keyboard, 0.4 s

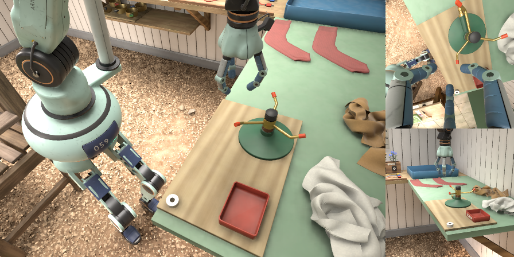R 83 381 486, 0 100 0, 19 0 -98, 52, tips 0 -37 147, 28 16 147, -28 16 147. Base. Camera 1417, -5 74 67, 100 6 0

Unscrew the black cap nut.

> d39 f21 s9 e42 x7 thumb 0 2 0
